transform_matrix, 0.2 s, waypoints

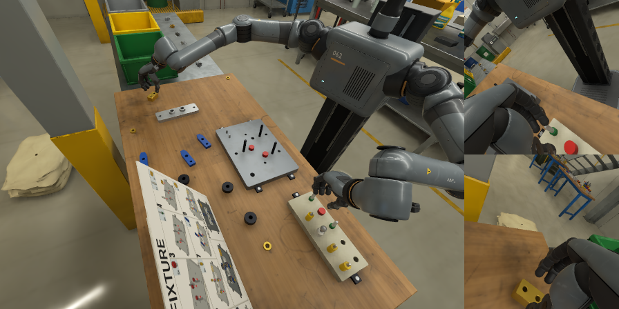R 643 -615 61, 0 0 -100, 53 -85 0, 39, tips 17 19 124, 26 74 125, 6 75 124, -15 75 121. L 500 242 107, 1 -1 -100, 60 80 0, 26, tips 17 -25 124, 25 -68 124, 6 -68 125, -14 -68 121. Base. Camera 928 263 626, -45 -46 -76, -77 63 7
right matrix: 0.850 0.527 0.002 0.643 0.527 -0.850 -0.001 -0.615 0.002 0.002 -1.000 0.061; gripper: 0.039; thumb: 0.017 0.019 0.124; index: 0.026 0.074 0.125; middle: 0.006 0.075 0.124; ring: -0.015 0.075 0.121
left matrix: -0.799 0.602 0.007 0.500 0.602 0.799 -0.009 0.242 -0.012 -0.003 -1.000 0.107; gripper: 0.026; thumb: 0.017 -0.025 0.124; index: 0.025 -0.068 0.124; middle: 0.006 -0.068 0.125; ring: -0.014 -0.068 0.121
base: 0.000 0.000 0.000

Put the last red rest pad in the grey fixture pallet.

right matrix: 0.850 0.527 0.002 0.643 0.527 -0.850 -0.001 -0.615 0.001 0.002 -1.000 0.060; index: 0.026 0.075 0.125; middle: 0.006 0.074 0.125
left matrix: -0.797 0.603 0.006 0.501 0.603 0.798 -0.009 0.253 -0.010 -0.003 -1.000 0.093; gripper: 0.027; thumb: 0.016 -0.025 0.124; ring: -0.015 -0.069 0.121
